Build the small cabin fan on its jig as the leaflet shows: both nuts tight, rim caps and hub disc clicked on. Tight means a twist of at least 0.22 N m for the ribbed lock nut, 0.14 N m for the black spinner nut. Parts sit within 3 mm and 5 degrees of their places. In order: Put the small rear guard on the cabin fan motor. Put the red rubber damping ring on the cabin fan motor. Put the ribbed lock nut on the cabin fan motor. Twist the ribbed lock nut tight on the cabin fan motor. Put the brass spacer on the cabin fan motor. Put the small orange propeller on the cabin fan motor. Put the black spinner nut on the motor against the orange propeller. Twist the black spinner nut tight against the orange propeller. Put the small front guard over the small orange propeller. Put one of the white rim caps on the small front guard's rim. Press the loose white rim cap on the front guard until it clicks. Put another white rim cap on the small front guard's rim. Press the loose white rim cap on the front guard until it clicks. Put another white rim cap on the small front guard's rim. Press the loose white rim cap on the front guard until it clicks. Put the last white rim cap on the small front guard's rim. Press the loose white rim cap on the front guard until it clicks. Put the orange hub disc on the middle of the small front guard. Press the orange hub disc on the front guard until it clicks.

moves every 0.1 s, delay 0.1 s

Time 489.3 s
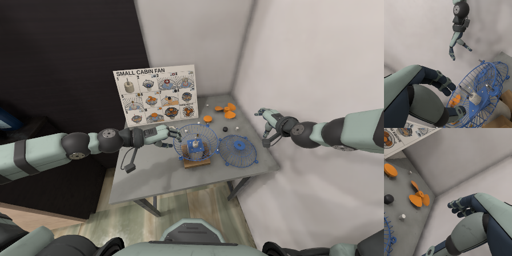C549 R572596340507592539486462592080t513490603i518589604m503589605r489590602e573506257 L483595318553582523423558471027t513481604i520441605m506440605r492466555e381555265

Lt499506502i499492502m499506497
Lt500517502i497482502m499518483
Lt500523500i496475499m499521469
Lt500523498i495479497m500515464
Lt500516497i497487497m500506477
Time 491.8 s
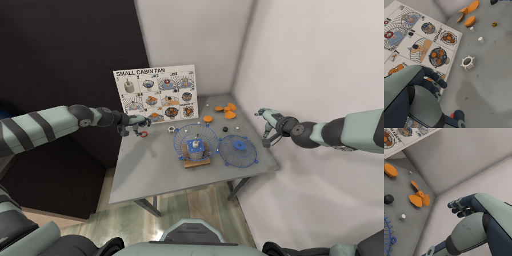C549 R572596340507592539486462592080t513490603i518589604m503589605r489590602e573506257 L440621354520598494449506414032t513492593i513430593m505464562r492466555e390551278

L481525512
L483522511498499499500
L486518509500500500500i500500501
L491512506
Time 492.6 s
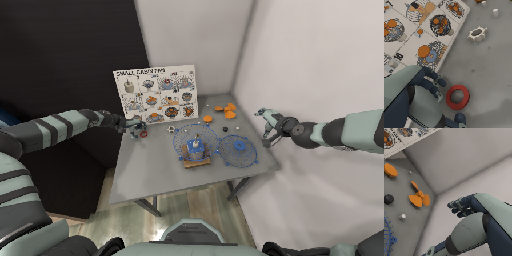C549 R572596340507592539486462592080t513490603i518589604m503589605r489590602e573506256 L431633360526596486453500412034t513493593i513428594m505464562r492466555e393557283

hold
L501499499
L503500499
L505501500
L505502501
L504502501
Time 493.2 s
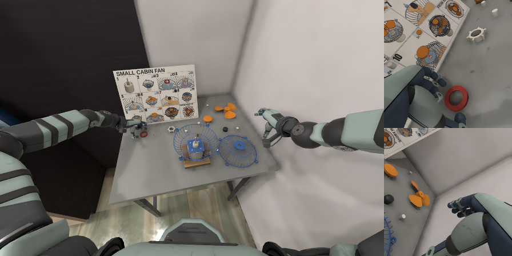C549 R572596340507592539486462592080t513490603i518589604m503589605r489590602e573506257 L432634360526596486453500412034t513493593i513428594m505464562r492466555e393557284

L503503500
L503503499
L502504499
L501504499
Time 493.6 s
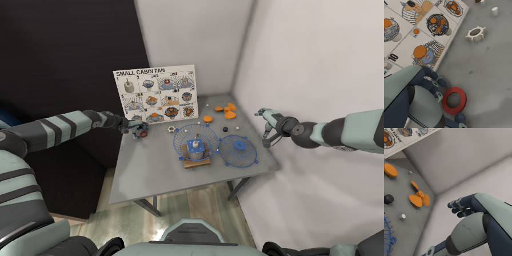C549 R572596340507592539486462592080t513490603i518589604m503589605r489590602e573506256 L433635361526596486453500412034t513493593i513428594m505464562r492466555e394558285

L500504499
L500504499
L500499499t501500500
hold
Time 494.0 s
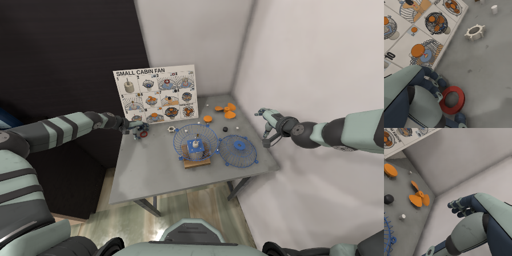C549 R572596340507592539486462592080t513490603i518589604m503590605r489590602e573506257 L433637361526596487453500412034t513493593i513429594m505464562r492466555e394559286

Lt499500500
Lt499500500
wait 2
Lt500499499i500500499
Lt500495497i500504497
hold
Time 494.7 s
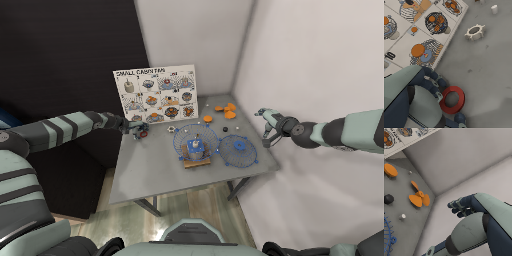C549 R572596340507592539486462592080t513490603i518589604m503589605r489590602e573506256 L433637361526596486453500412032t513492592i513430593m505464562r492466555e394559285

Lt500495498i500504498
Lt501496500i501504500
Lt501496500i501505500
Lt501496500i501505500
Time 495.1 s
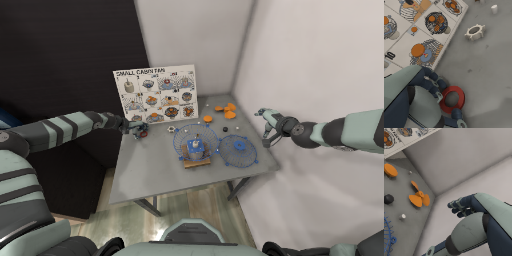C549 R572596340507592539486462592080t513490603i518589604m503589605r489590602e573506256 L433637361526596486453500412024t513486591i514435591m505464562r492466555e394559285

Li500505500
Lt500501500i500501500
Lt500499500i500504499
L501500499t500495499i501507498m500500498r500500498
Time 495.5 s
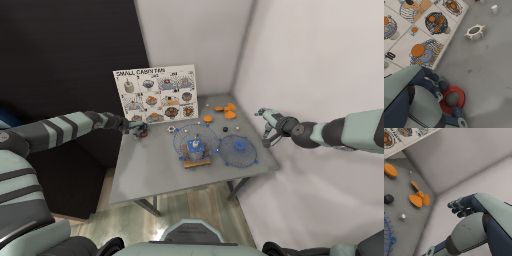C549 R572596340507592539486462592080t513490603i518589604m503589605r489590602e573506256 L433637361526596486453500412022t514486591i514437592m505464562r492466555e394559285

Lt500491498i501509497m500500497
L501501499r500500497
Lt501489497i502511496m500500497
Lm500500497r500500498
Lr500500498
